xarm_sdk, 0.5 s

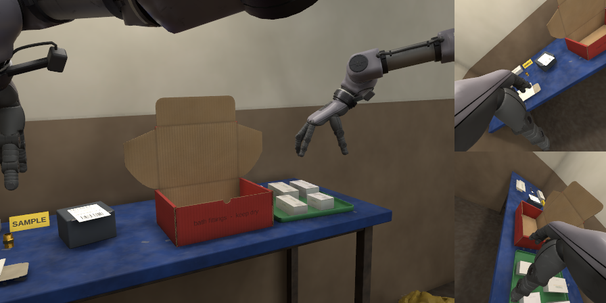R 260 -299 205, 0 0 -100, 86 50 0, 96, tips 15 -12 123, 26 105 124, 5 106 125, -16 106 122, -40 102 103. L 500 380 265, 0 0 -100, -87 50 0, 96, tips 15 12 123, 26 -105 124, 5 -106 125, -16 -106 122, -40 -102 103. Base. Camera -15 642 367, 51 -84 -16, -86 -52 -3
right.set_servo_cartesian([259.8, -299.0, 204.6, -180.0, 0.0, 120.2])
right.set_gripper_position(850)
right.move_thumb(15.0, -12.1, 123.1)
right.move_index(25.9, 105.5, 124.4)
right.move_middle(5.0, 106.4, 125.3)
right.move_ring(-16.1, 106.2, 121.7)
right.move_little(-39.7, 102.0, 103.2)
left.set_servo_cartesian([500.1, 380.5, 265.3, -179.9, 0.0, -119.8])
left.set_gripper_position(850)
left.move_thumb(15.0, 12.0, 123.1)
left.move_index(25.9, -105.4, 124.4)
left.move_middle(5.0, -106.2, 125.3)
left.move_ring(-16.1, -106.4, 121.7)
left.move_little(-39.7, -102.0, 103.2)
base.move(0.0, 0.0, 0.0)

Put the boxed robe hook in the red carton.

right.set_servo_cartesian([260.0, -299.9, 205.0, -180.0, 0.0, 120.2])
right.move_thumb(15.0, -12.0, 123.1)
right.move_index(25.9, 105.4, 124.4)
right.move_middle(5.0, 106.3, 125.3)
right.move_ring(-16.1, 106.1, 121.8)
left.set_servo_cartesian([500.1, 379.6, 264.9, -180.1, 0.0, -119.8])
base.move(7.2, -77.9, 12.2)
